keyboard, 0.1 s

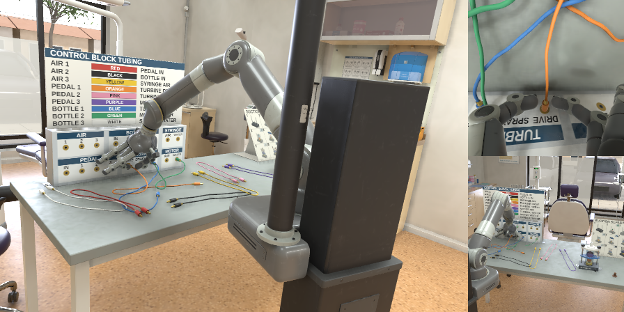R -373 400 1283, -38 90 21, -67 -11 -73, 21, tips 0 -26 158, 30 125 157, 0 19 160, -30 125 157. Base. Camera 1283, 2 24 97, 100 -10 0

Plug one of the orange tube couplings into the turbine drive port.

> d6 r7 s5 x3 thumb 0 1 0
